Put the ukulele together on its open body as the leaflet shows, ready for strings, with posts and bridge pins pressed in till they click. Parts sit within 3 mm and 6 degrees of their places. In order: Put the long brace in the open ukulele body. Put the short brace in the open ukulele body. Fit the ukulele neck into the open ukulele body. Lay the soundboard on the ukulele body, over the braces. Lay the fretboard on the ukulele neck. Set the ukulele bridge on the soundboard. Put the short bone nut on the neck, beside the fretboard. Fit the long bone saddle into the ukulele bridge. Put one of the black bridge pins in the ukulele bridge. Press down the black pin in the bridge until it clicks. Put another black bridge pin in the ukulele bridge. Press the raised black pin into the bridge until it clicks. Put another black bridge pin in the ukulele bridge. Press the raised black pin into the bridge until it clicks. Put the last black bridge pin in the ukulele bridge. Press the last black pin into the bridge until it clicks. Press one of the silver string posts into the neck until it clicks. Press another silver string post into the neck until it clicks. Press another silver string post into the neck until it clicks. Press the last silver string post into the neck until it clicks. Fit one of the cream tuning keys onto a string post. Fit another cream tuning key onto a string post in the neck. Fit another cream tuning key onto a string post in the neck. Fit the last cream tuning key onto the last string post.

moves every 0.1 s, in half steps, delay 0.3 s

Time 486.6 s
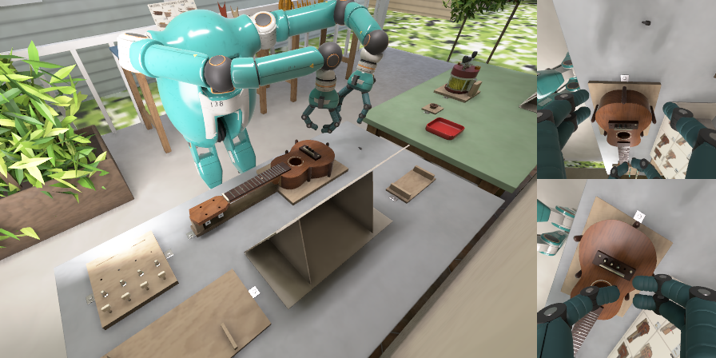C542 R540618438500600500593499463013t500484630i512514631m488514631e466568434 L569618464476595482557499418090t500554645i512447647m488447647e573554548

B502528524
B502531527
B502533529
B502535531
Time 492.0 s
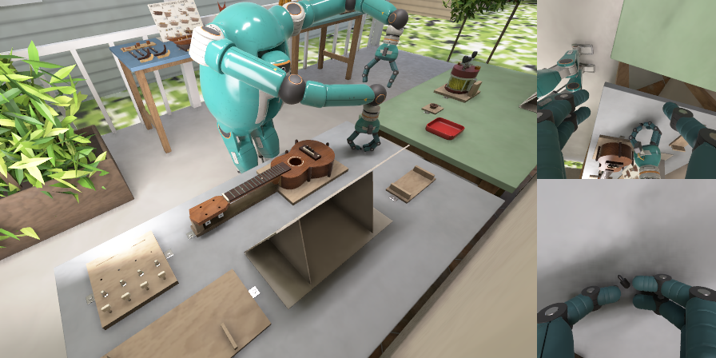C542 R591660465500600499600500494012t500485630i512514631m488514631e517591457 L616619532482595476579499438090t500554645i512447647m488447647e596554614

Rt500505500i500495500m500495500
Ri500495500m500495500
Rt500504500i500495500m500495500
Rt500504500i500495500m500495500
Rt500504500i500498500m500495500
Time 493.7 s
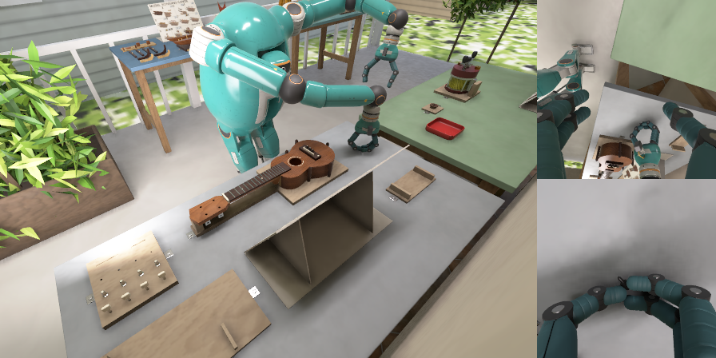C542 R591661465500600499600500494000t500491630i512508631m488504629e517591458 L616619532482595476579499438090t500554645i512447647m488447647e596554614

R495450507
R493432509
R491420511
R489416513
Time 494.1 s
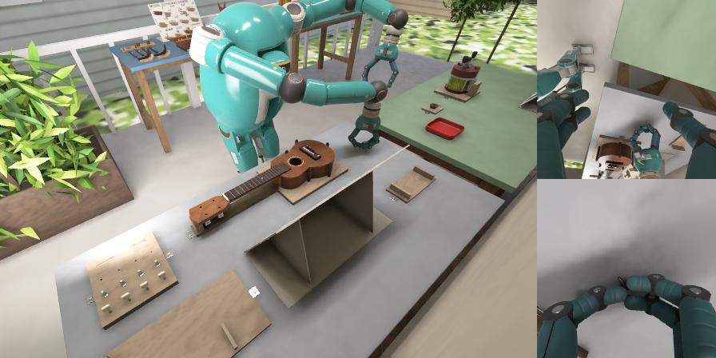C542 R591656466500600499600500494000t500491630i512508631m488504629e517589455 L616619532482595476579499438090t500554645i512447647m488447647e596554614

R489414513e500456482
R491414513
R491422511
R491436511
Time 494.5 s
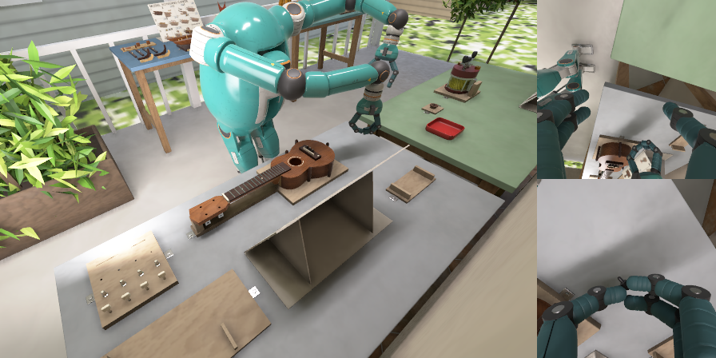C542 R589639468501600499600499494000t500491630i512508631m488504629e516583450 L616619532482595476579499438090t500554645i512447647m488447647e596554614

R495452507
R498468504
R498486502
hold
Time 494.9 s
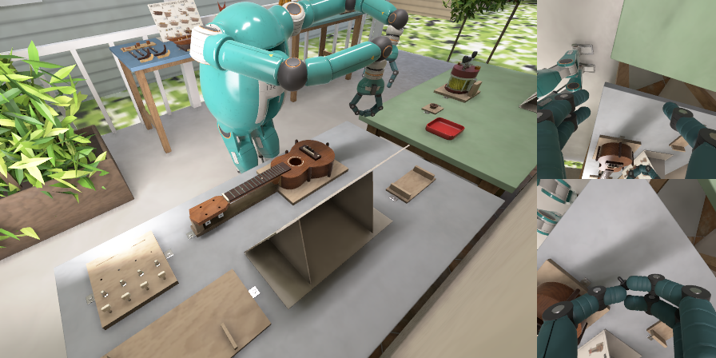C542 R586622471501600499600499494000t500491630i512508631m488504629e516575447 L616619532482595476579499438090t500554645i512447647m488447647e596554614

hold
hold
B500497498
B499492493
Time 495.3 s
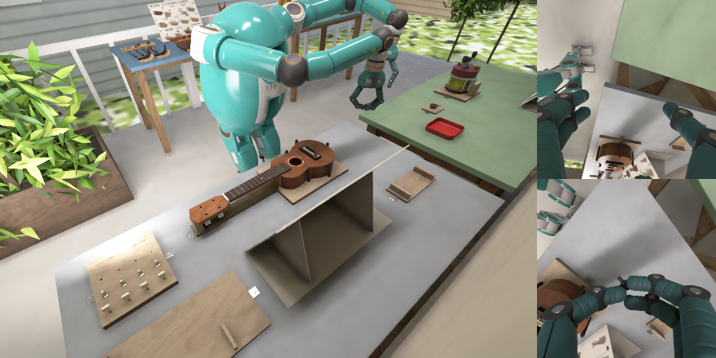C542 R586618472500600499600500494000t500491630i512508631m488504629e516572447 L616619532482595476579499438090t500554645i512447647m488447647e596554614

B499487488
B499481484
B498476480
B498473477
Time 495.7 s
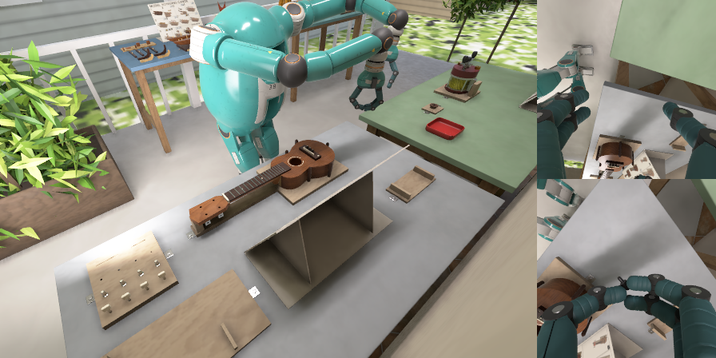C542 R585618470500600499600500493000t500491629i512508631m488504629e515572446 L616619530481595476578499437090t500554645i512447647m488447647e595554612

B498470474
B497467472
B497465470
B497464470
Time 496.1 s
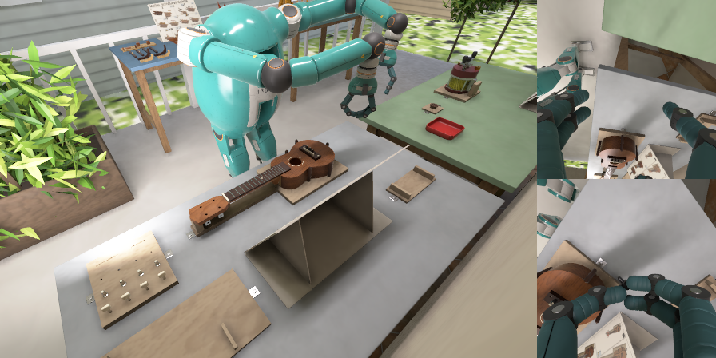C542 R573618457500600499599500487000t500491629i512508631m488504629e502573437 L608619515480595477574499433090t500554645i512447647m488447647e593554598

B497465470
B497466470
B497467471
B498470474
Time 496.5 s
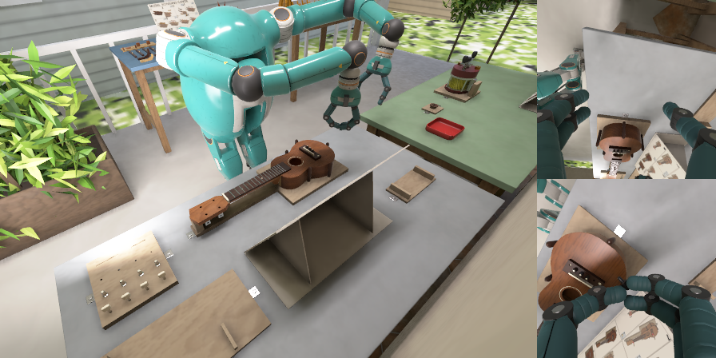C542 R554618438500600499598500478000t500491629i512508631m488504629e482572425 L594619493478595479568499427090t500554645i512447647m488447647e586554577

B498473477
B498477481
B499482485
Ri500495497 B499487489
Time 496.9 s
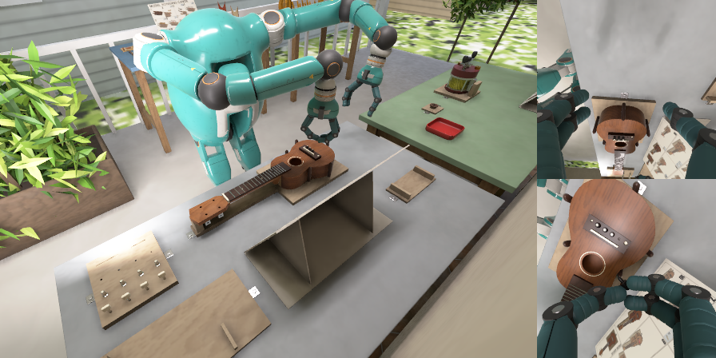C542 R534618422500600499595500470000t500491629i512508631m488504629e461573415 L579619473477595481561499421090t500554645i512447647m488447647e579554558

B499493493
hold
hold
hold
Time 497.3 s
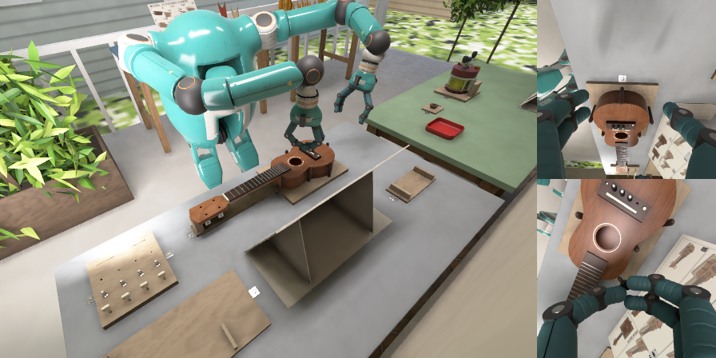C542 R523618413500600499594500465000t500491629i512508631m488504629e449573410 L569619462476595482557499418090t500554645i512447647m488447647e574554547

hold
hold
R487486493500496498500
R474474485497492494500 L500506502
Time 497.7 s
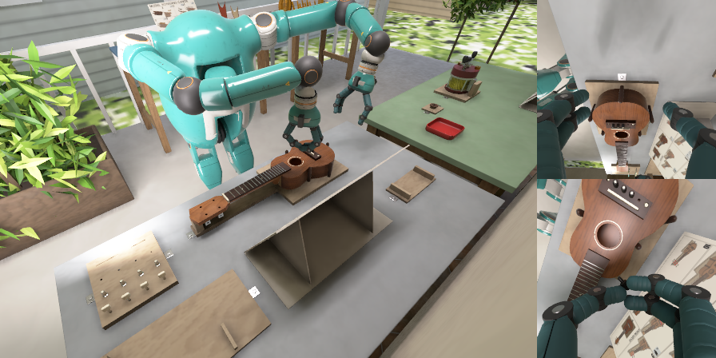C542 R522618413500600499594500465000t500491629i512508631m488504629e448573410 L569619462475595482557499418090t500554645i512447647m488447647e573554546

R450476470496480486500 L498534504502500500500
R426488456494468481500 L496566504
R407502444489462477500 L496584502
R399510441487462477500 L500584502500500498500
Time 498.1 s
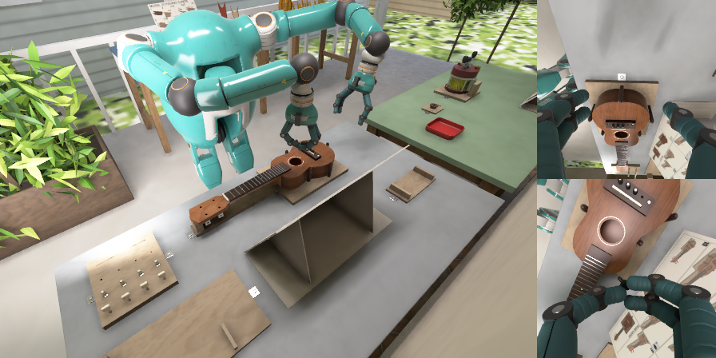C542 R519615411502600498595497468000t500491630i512508631m488504629e445572407 L569619462475595482557499418090t500554645i512447647m488447647e573554546

R395518442487464477500 L500574502
R395522442486464480500 L500560502
R396524439484466482500 L500542502
R398528439484470482500 L500526502
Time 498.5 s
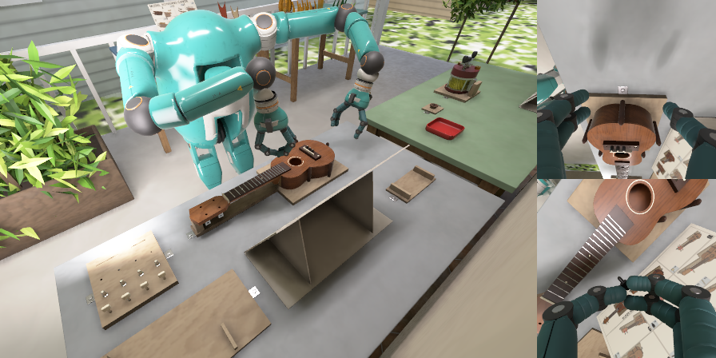C542 R501614400520598493598480494000t500491630i512508631m488504629e418578394 L568636462476596483557500418090t500554645i512447647m488447647e574560545

R399530441484470482500e349502521 L500514500
R397532441482470484500
R398532439480472484500
R399536441480472482500
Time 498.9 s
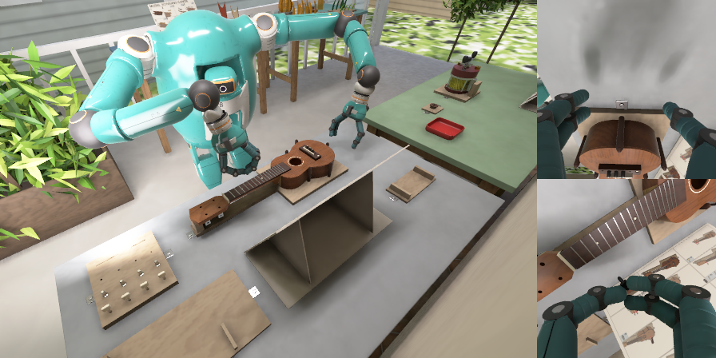C542 R478620386537592489591466522000t500491629i512508631m488504629e384583391 L569646463476596483557500418090t500554645i512447647m488447647e575565543

R399536441478472482500
R399536441476474483500
R405538445474474483500
R409540446472474483500 L500500500502500500500
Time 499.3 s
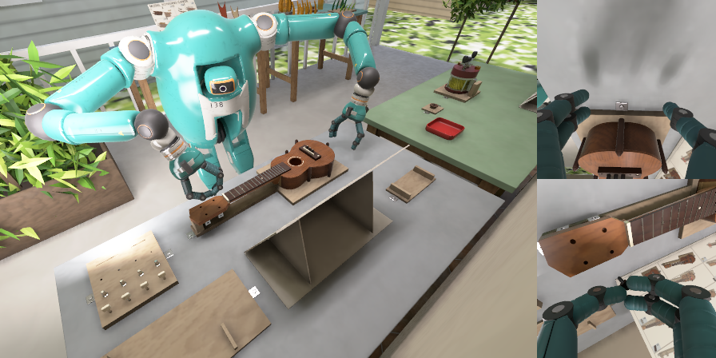C542 R456627373551585485579460547000t500491629i512508631m488504629e354581401 L568646463476596483557500418090t500554645i512447647m488447647e575565543

R411544446470474483500e455538549
R411550446468476486500e466584556
R423556459472480487500
R442552468477484489500
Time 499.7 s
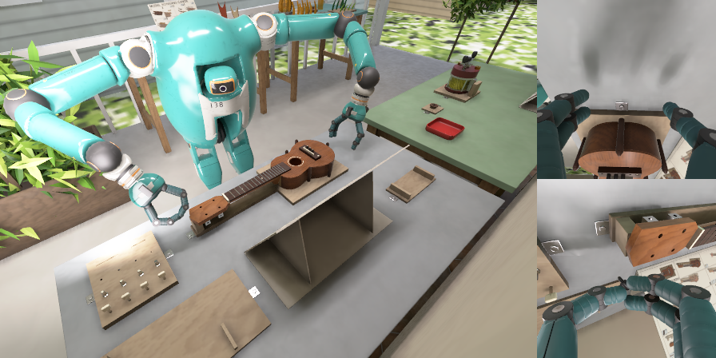C542 R435635361565574482562462568000t500491629i512508631m488504629e337577413 L568646463476596483557500418090t500554645i512447647m488447647e575565543

R465546480483488494500
R483534490492494497500
R494518497
hold
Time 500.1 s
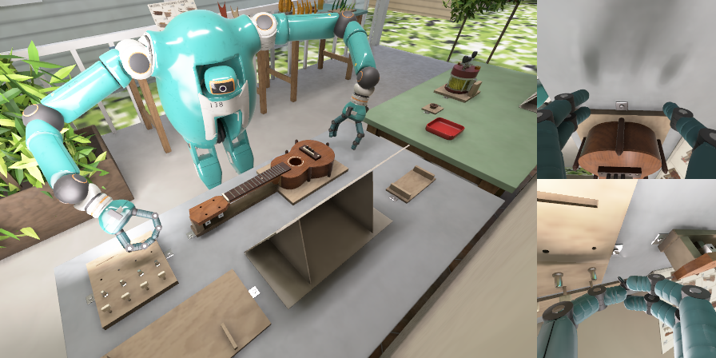C542 R419645351575562479547472584000t500491629i512508631m488504629e332595423 L568646463476596484557500418090t500554645i512447647m488447647e575565543

hold
hold
hold
R500500500498500500500
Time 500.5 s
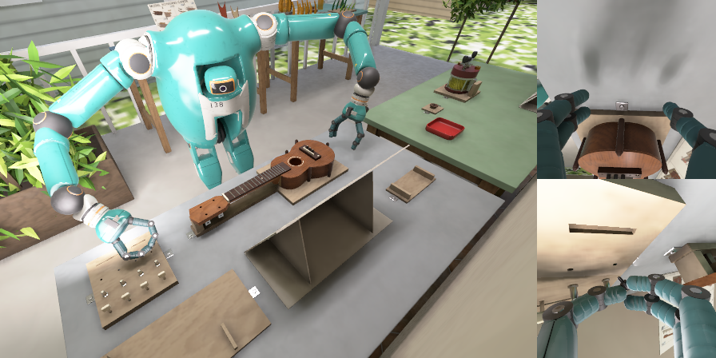C542 R417650350577560479544474586000t500491629i512508631m488504629e333600425 L568646463476596484557500418090t500554645i512447647m488447647e575565543

R502500502
hold
hold
hold
R500506500
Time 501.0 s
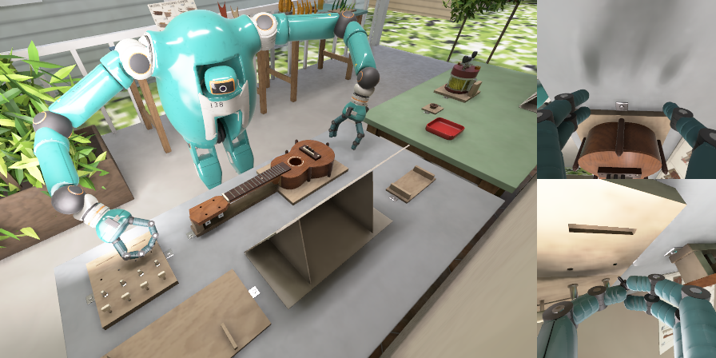C542 R417650350577560478544475586000t500491629i512508631m488504629e333600425 L568646463476596484557500418090t500554645i512447647m488447647e575565543

R500514500
R500516500
R500514498498500500500
R500510498
R500508500
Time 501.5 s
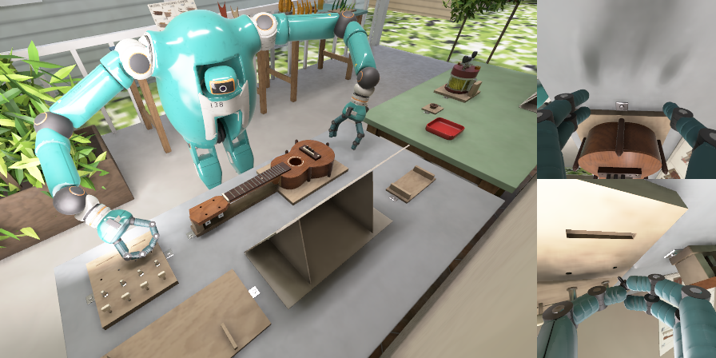C542 R417651350577560478544475586000t500491629i512508631m488504629e333601425 L568646463476596484557500418090t500554645i512447647m488447647e575565543

hold
hold
hold
hold
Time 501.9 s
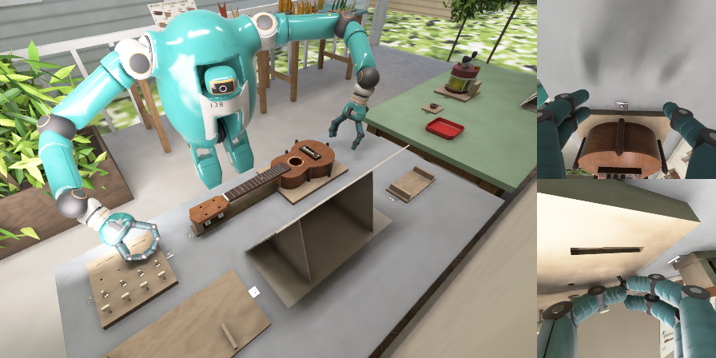C542 R417654350577560478544476586000t500491629i512508631m488504629e334602425 L568646463476596484557500418090t500554645i512447647m488447647e575565543

R498502500
R498504500
R498502500
R496504500
R496502498
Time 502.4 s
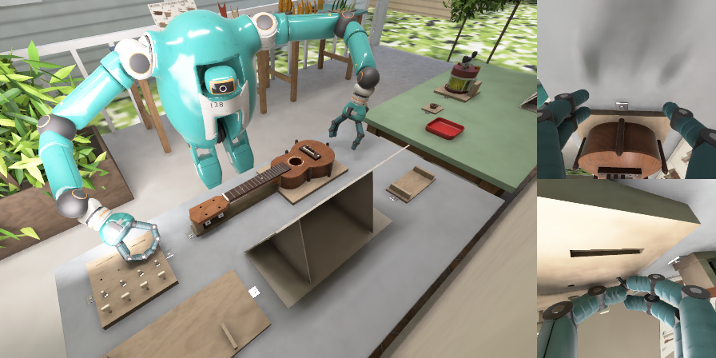C542 R417654350576560478544476586000t500492629i512508631m488504629e334602425 L568646463476596484557500418090t500554645i512447647m488447647e575565543

R494502499
R494502499
R494500499
R492500499
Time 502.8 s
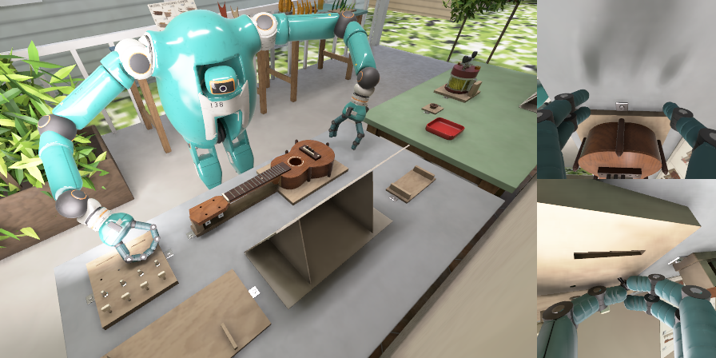C542 R416654350577560478544476586000t500492629i512508631m488504629e334603426 L568646463476596484557500418090t500554645i512447647m488447647e575565543

R492502499
R494502499
R494504499
R492504499
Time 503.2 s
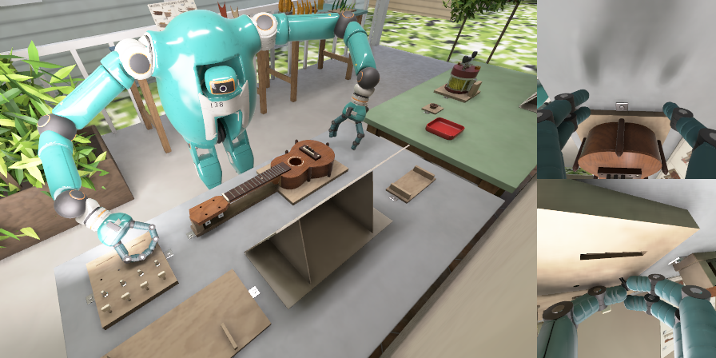C542 R415654350577560478544476586000t500491630i512508631m488504629e334602426 L569646463476596484557500418090t500554645i512447647m488447647e575565543

R492504499
Rt500502499i500494496
hold
hold
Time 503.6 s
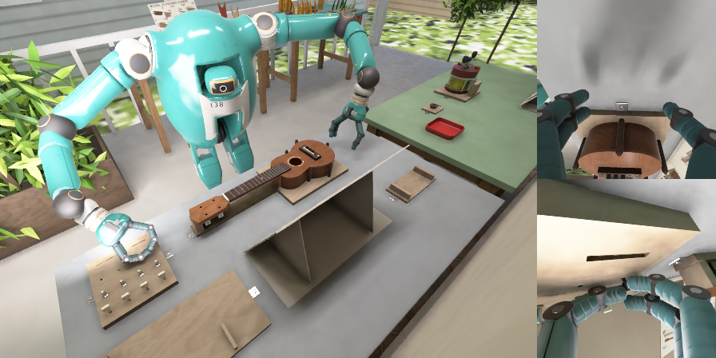C542 R415654349577560478544476586000t500492630i512509631m488504629e334603426 L569646463476596484557500418090t500554645i512447647m488447647e575565543

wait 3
Rt500501499i500495497
Rt500501500i500498499
Rt500499500i500501500m500501500
Rt500498500i500502500m500503500
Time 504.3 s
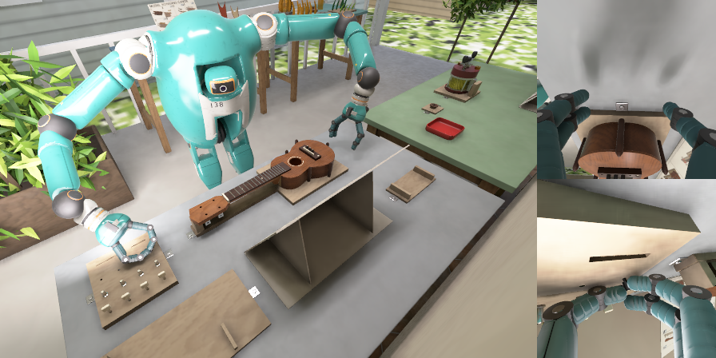C542 R414654349577560478544476586000t500492630i512509631m488504629e334603426 L569646463476596484557500418090t500554645i512447647m488447647e575565543

Rt500496500i500503500m500504500
Rt500495500i500504500m500505500
Rt500495500i500506500m500507501
hold
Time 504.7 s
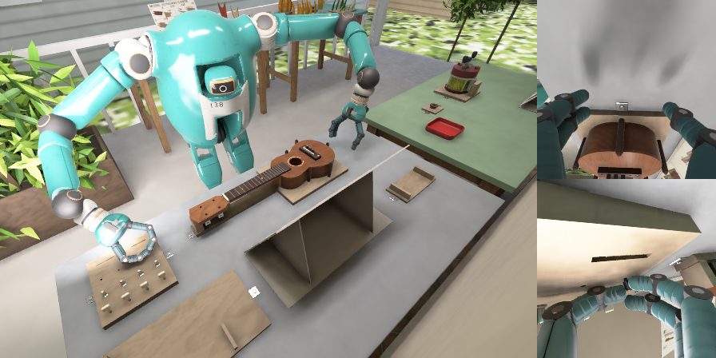C542 R414654349577560478544476586000t500491630i512511631m488505629e334603426 L568646463476596484557500418090t500554645i512447647m488447647e575565543

Ri500505500m500504501
hold
Ri500499500
Ri500497500
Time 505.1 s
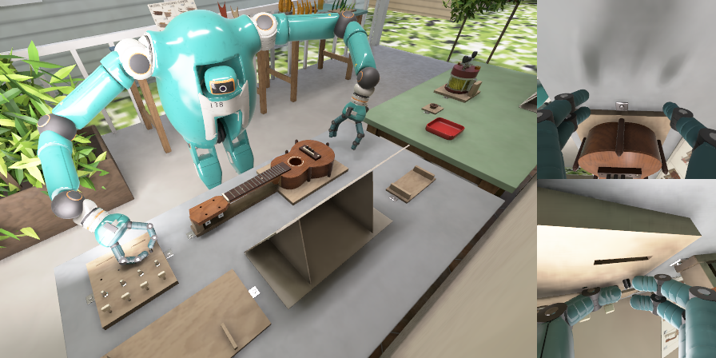C542 R414654349577560478544476586011t500485630i512515630m488512630e333603426 L568646463476596484557500418090t500554645i512447647m488447647e575565543

Rt500499500
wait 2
R500486500
R500474498504500502500
R502478498511506509500
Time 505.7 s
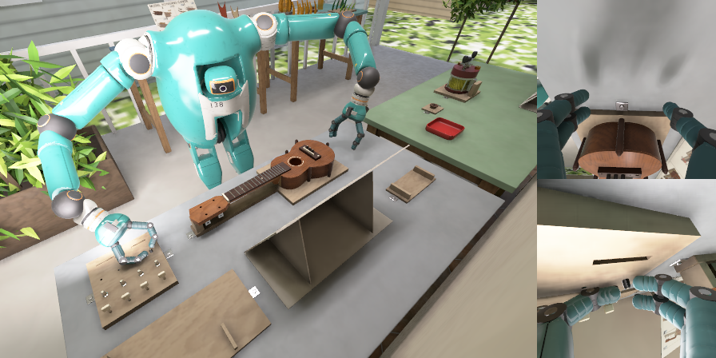C542 R414654349576560478544476586012t500485629i512515630m488514630e333603426 L568646463476596484557500418090t500554645i512447647m488447647e575565543

R502490500520516516500e497444470
R502498500529526525500
R502498500534532530500
R502498500534536534500
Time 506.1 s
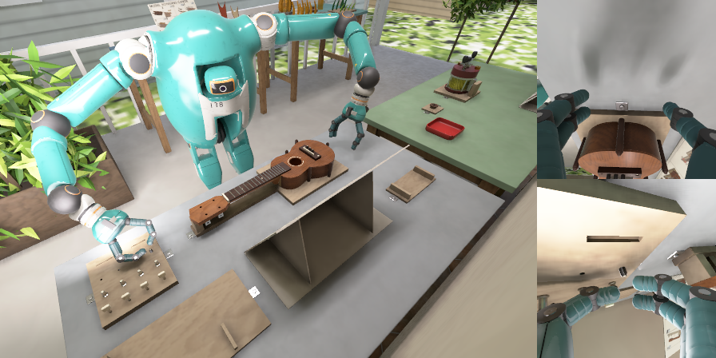C542 R414651349573565479549473583013t500484629i512515630m488514630e333598425 L568646463476596484557500418090t500554645i512447647m488447647e575565543

R500500498534540536500
R500500498531544539500
R502500498527546539500
R504500498522546538500
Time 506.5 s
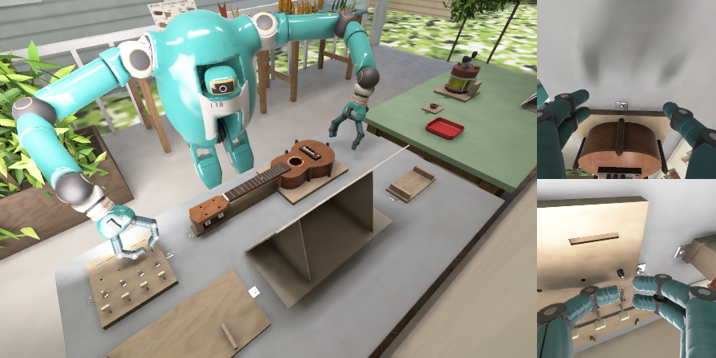C542 R414651349550585481574470560013t500484629i512515630m488514630e335584416 L568646463476596484557500418090t500554645i512447647m488447647e575565543

R504502498518544536500
R502502498514538531500
R502502500509530525500
R502502500504522518500
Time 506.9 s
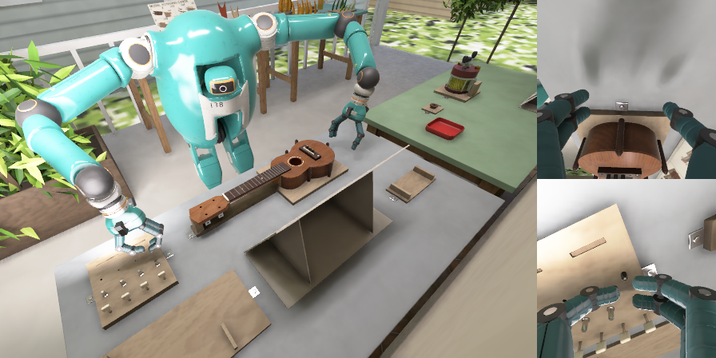C542 R413651349518597487595486526013t500484629i512514630m488514630e345582406 L568646463476596484557500418090t500554645i512447647m488447647e575565543

R502502500503514512500
hold
hold
hold
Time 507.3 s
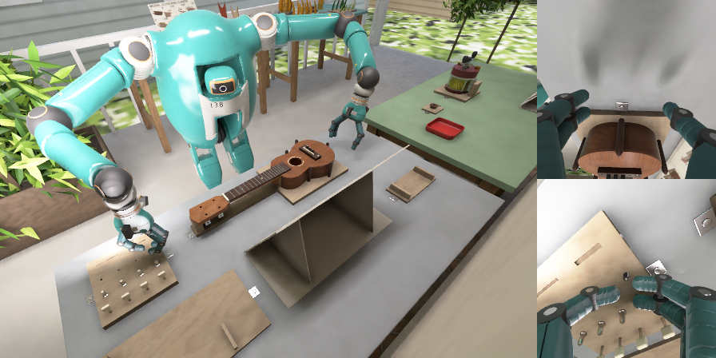C542 R413652349500600491600501505013t500484629i512514630m488514630e355584401 L568646463476596484557500418090t500554645i512447647m488447647e575565543

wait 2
R500512500498500500500
R498522500496500500500
R498524500
R500518500
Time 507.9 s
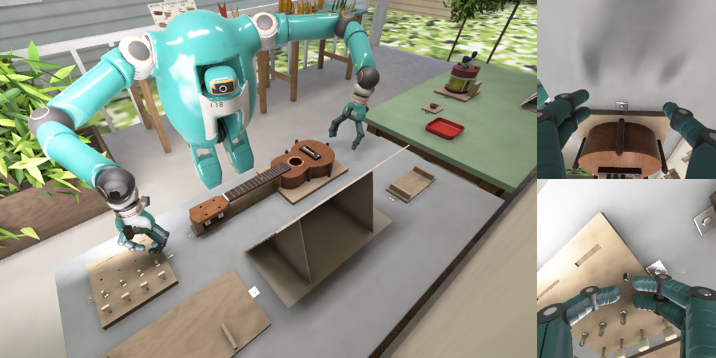C542 R413652349498600491600502504013t500484629i512514630m488514630e356585400 L568646463476596484557500418090t500554645i512447647m488447647e575565543

hold
R500504500
hold
R500500500
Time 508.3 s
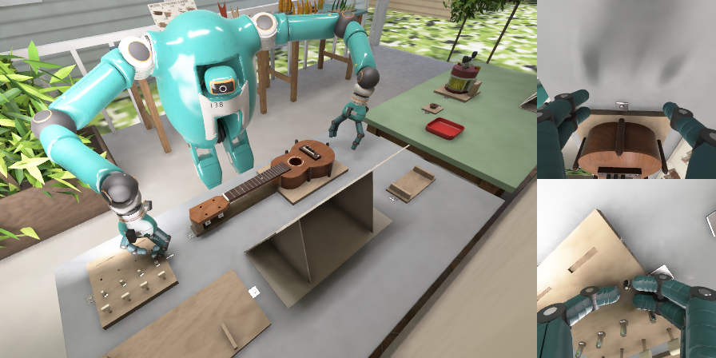C542 R413657349498599490600503504013t500484629i512514630m488514630e356587401 L568646463476596484557500418090t500554645i512447647m488447647e575565543

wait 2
Rt500505500i500495500m500496500
hold
Ri500495500m500495500
Rt500504500i500495500m500495500
Rt500504500i500495500m500495500
Rt500499500i500501500m500495500
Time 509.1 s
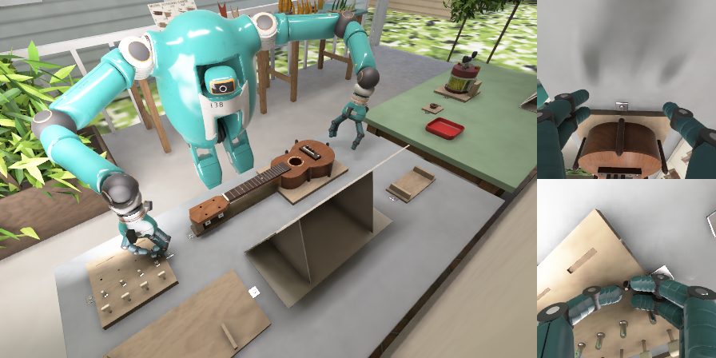C542 R413657349498599490600502504007t500487630i512511630m488511630e356587401 L568646463476596484557500418090t500554645i512447647m488447647e575565543

Rt500500499i500498499m500500499
Rt500502497i500497498m500500499
Rt500505496i500495497m500499498
hold
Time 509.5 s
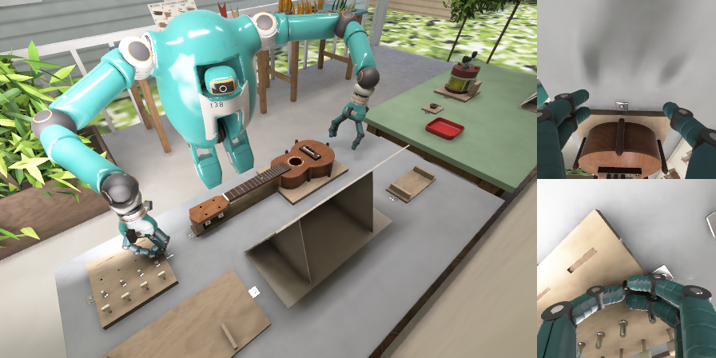C542 R413656349498599490600502504001t500490630i512509631m488506630e356587401 L568646463476596484557500418090t500554645i512447647m488447647e575565543

Rt500504498m500498499
Ri500494497
R500498500t500503499i500495498
R500494500m500500501
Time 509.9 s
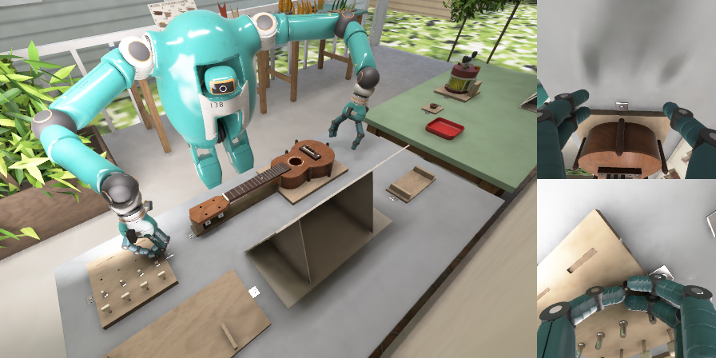C542 R413657349498599490600502504000t500490629i512509631m488505629e356587401 L568646463476596484557500418090t500554645i512447647m488447647e575565543

Ri500494497
Rt500502499i500495498m500501501
hold
hold
